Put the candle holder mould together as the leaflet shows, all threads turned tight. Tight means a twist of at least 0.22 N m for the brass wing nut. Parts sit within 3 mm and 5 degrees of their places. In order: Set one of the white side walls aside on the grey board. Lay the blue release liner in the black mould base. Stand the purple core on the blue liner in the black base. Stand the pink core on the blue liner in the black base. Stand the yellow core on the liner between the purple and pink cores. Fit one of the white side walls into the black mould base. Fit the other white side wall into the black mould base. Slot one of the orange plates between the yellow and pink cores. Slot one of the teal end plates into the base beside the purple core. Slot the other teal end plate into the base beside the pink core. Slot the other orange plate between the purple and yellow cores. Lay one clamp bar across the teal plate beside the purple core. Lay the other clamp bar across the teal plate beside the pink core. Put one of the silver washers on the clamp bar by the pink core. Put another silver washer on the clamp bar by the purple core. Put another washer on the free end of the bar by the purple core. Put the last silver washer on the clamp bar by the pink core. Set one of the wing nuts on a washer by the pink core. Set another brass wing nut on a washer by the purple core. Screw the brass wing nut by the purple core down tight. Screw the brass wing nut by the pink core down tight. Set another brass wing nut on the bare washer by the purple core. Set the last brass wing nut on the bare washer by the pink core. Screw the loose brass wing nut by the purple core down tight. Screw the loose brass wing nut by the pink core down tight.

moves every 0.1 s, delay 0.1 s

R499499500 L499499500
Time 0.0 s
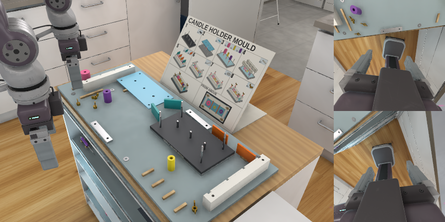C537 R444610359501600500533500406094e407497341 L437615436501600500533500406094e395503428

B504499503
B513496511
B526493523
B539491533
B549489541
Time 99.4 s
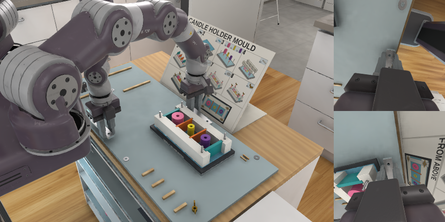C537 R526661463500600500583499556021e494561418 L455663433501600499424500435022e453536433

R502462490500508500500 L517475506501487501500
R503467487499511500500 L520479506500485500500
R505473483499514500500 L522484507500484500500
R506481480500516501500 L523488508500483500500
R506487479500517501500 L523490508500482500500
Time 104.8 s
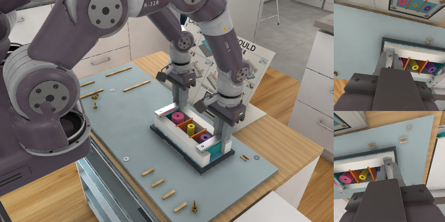C537 R543651413497600505562506421021e509538389 L513651454503600496561495421022e464544446

R502505499503500502500 L497505500497501497500
R502504498 L497505500
R502502498 L498503501
R501502497 L499502501500501501500
R499501496 L500501502
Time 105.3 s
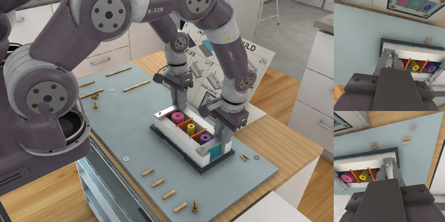C537 R543653414493599509561511422021e511541388 L513653454507599492560489421022e464545448

R498501495 L501501503
R498501496498500499500 L500500502502501501500
R500500497497500497500 L499500502504500502500
R500500498495500496500 L499500501505500503500
R500500499494500496500 L499500500506500504500
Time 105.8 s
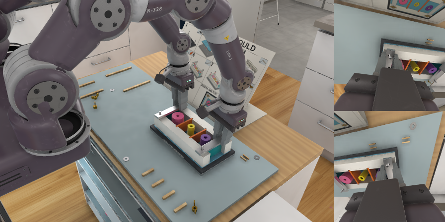C537 R543654413497600506561507421021e510540390 L514654454505600495560493421022e465546446

R500500499495501497500 L499499499505499503500
R500499499 L499499499
hold
hold
hold
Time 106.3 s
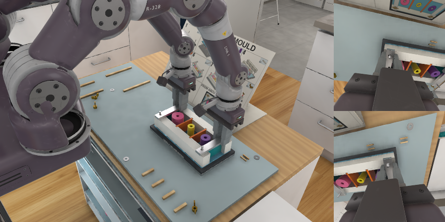C537 R543654413500600501561501421021e509540391 L514654454501600500561499421022e465547445

R500499499 L499500499
R500500499499500499510 L499500499500500500513
R500500499499500499509
R500500499500500500500
hold
R498498500
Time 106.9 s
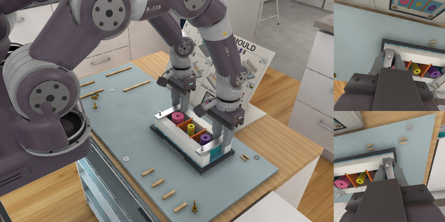C537 R544655413500600501561500421030e509540391 L514654454501600500561499421035e465547444

R498494500 L498495500
R498489500 L498489500
R499481500 L498480501
R501474500 L496473502
R505474499 L491471505500499500500
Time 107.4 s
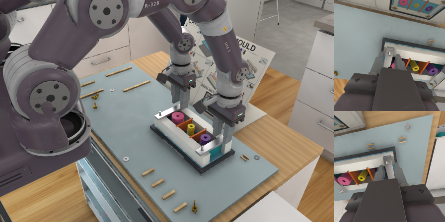C537 R544648413500600501561500421030e507534390 L514648454501600500561499421035e463541444

R510479499 L486474510500497500496
R518491499 L479484516500495501500
R525504498 L472494521500494501500
R531517498 L466505526500493500500
R533526498 L463512528500492500500
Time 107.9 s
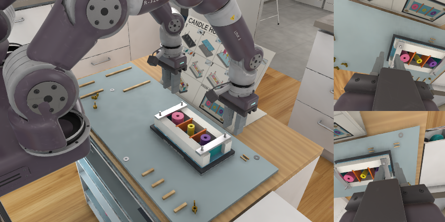C537 R554644412500600501561501421030e512539388 L503640462501600500567499426031e456531450

R532531498 L461515529500491501500
R530531498 L460516529500491501500
R524528498 L460517529501492500500
R518524498 L460516530501492500500
R511517498 L461515530501491500500
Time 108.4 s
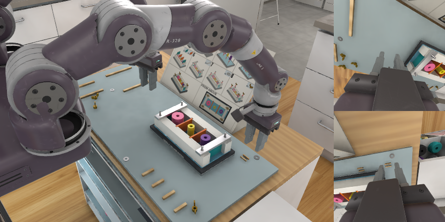C537 R570660411499600500561501421030e520562388 L482649478501600500578499438031e449532463

R505510499 L461516529501491500500
R501505500 L460517529500492501500
L461516529500492501500
L462515528501492500500
R499499500 L463515527501492500500
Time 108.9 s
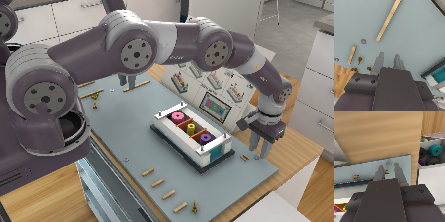C537 R572664411500600500561500421030e521566387 L460658494501600500587499451031e439537477

L469513523501493500500
L474510519501494500500
L482507513501496501500
L489504507500498501500
L495501503
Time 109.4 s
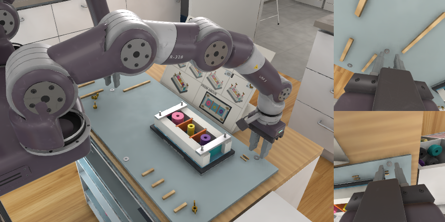C537 R572664411500600500561500421030e521566387 L446664505501600500592500461031e432541486

hold
L500499500501500500500
hold
hold
hold
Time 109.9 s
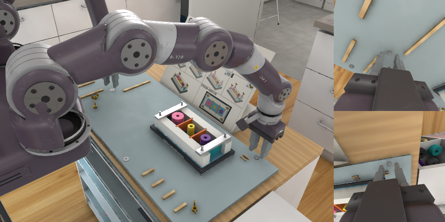C537 R572664411500600500561500421030e521566387 L446664505500600501592500461031e432541486

hold
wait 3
R499506499 L499507499
R499514499 L499514499
R500514500 L499513499
R500510500 L499510499
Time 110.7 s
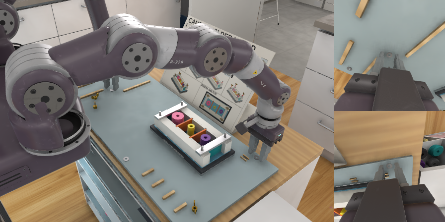C537 R572669411500600500561500421030e521571388 L446669505500600501592500461031e432545487

R499505499 L499505499
hold
hold
hold
R498501499500501501479 L500500500500500500479
hold
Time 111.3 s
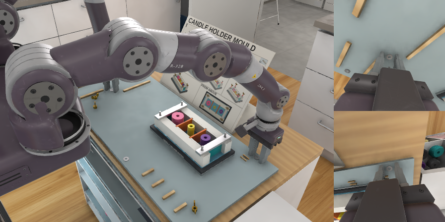C537 R573670411500600500561500421028e521572388 L446670505501600501592500461026e433547487

R498501499500500500500
hold
hold
hold
R498497499 L500495499
R497492499 L501489498
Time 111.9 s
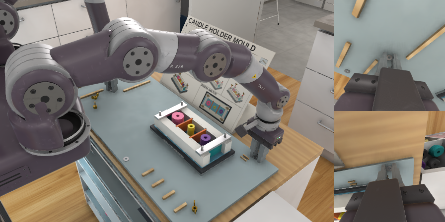C537 R572670411501600500561500420017e521571388 L446670505500600501592500461017e433546487

R495483500 L506481495
R491475501 L511475490
R485469502 L518472485
R479467502 L525472480
R474468504 L533476475
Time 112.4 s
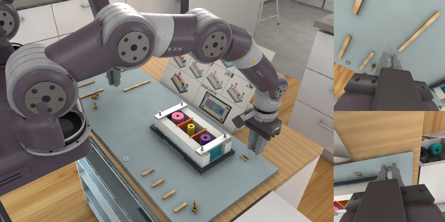C537 R568659412501600501561500421017e518554388 L453658500500600501592500461017e436535479

R469471505 L538481471
R467477505 L541485470
R468483505 L542487469
R473490504 L542489468
R479496503 L543488468
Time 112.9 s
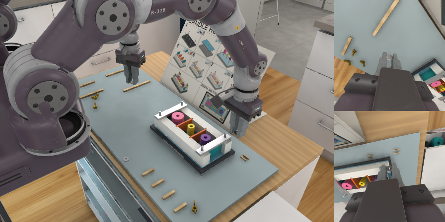C537 R552646415501600500561500421017e509538390 L475649485500600501592500461017e447531464

R487500502 L543488468
R494501501 L542489468
R496501500 L543489468
L541490469
L539494470
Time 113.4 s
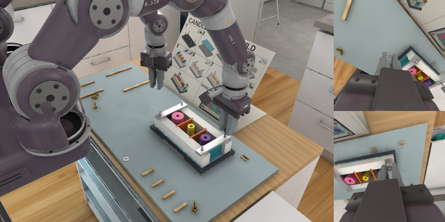C537 R547647416500600500561500420017e508537391 L498643467500600501592500461017e457533451

R499499500 L535499474
L529505479
L520510484
L512511490
L506508495
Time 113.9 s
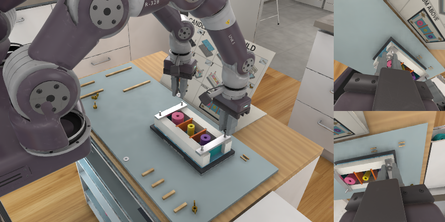C537 R547647416500600500561500421017e508537391 L514645455500600500592500461017e464542445

L501504499
L499502500
hold
L499499500
hold
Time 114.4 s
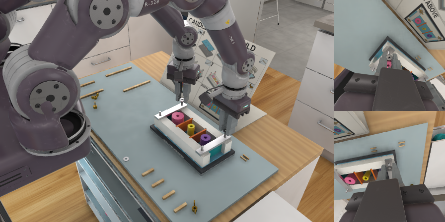C537 R547647416500600500561500421017e508537391 L516647455501600500592499461017e464543444

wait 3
R498502500 L498502501
R498505501 L498505501
R499507501 L499507501
R499507500 L499507501
hold
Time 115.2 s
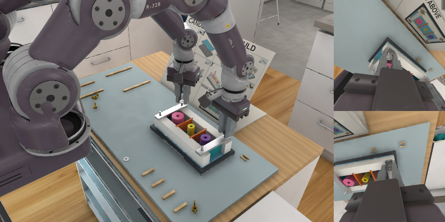C537 R547650416500600500561500421017e509539392 L516649455501600500592499461017e465545445

L498502499500500499500
hold
hold
R499502500 L499502499
R499504500 L499504499
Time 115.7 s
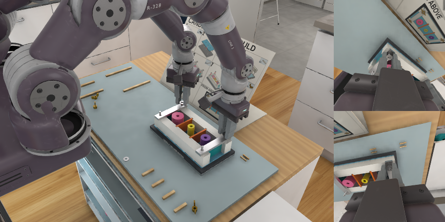C537 R547651416500600500561500420017e509540392 L516651455502600500592499461017e465546445

R499505500 L499505499
R499504499 L499504499
L499502499
R499499500500500500511 L499500499500500500512
hold
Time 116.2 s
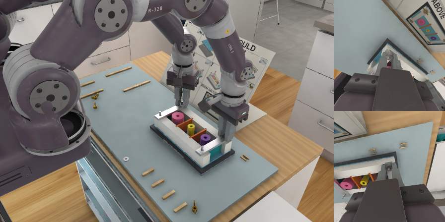C537 R547653416500600500561500421028e509541392 L516653455501600500592499461029e465547445

hold
hold
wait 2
R498494499 L498494500
R498488499 L497488501
R494481499500498500500 L494480502500499500500
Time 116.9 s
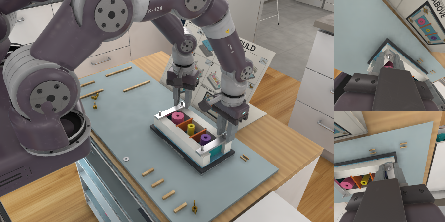C537 R547651416500600500561500421028e509539392 L516651455501600500592499461029e465545445

R489476500500497500500 L489475504
R480476499500495499500 L480474507500499500500
R472479497500492500500e485473499 L471477511500498500500e492486503
R463487497500489500500 L463485514500497500500
R457497497500487500500 L457493517500497500500
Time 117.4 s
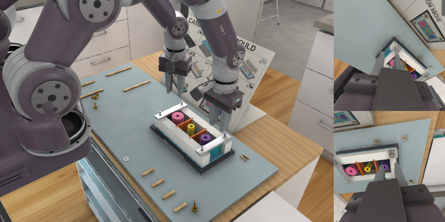C537 R537640415501600501569500427028e501526391 L506639459501600501593499464029e456531447

R452505496500486500500 L452501518500497500500
R450510496500486501500 L451507519500497501500
R450513496500485501500 L451509520500497501500
R451513496500485500500 L451509520500496501500
R451513496500486500500 L450509520500496501500
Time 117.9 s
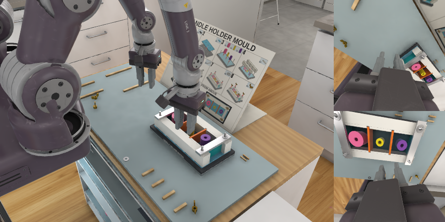C537 R511645413501600501586500449028e490523395 L480642470502600500595499470029e445525455

R451513496500486501500 L450509519500497500500
R451514495500485501500 L451509519501497500500
R453514495500485500500 L451509519501496501500
R457517496500487500500e479514521 L450509520500496501500
R462520497500489500500 L450509519500497501500
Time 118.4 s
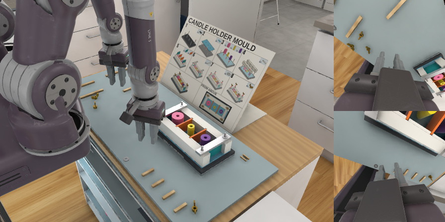C537 R484653410501600501597499474028e478528405 L453647480501600500597499476029e433524467

R471521499500491500500 L451509519501497501500
R478521497500494501500 L451509519501496501500
R487516498501497501500 L450509519501496501500
R494511499501498501500 L452510519501497501500
R498506499 L456514517500497501500
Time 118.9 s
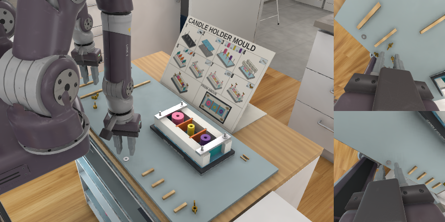C537 R472664409500600501599500487028e472537411 L425652491501600501599500483029e417527480

R500501499500500500500 L462516515500497500500
L469517513500498500500
L477518510
L487514506501499501500
L494509503
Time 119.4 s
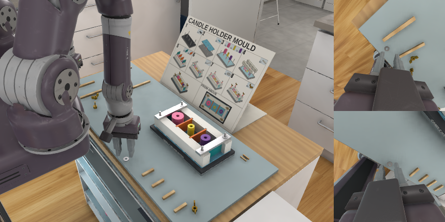C537 R471665410500600501599500487028e472538411 L408662497500600500599500486029e406537488

L498504501
L500501500500500500500
hold
hold
hold
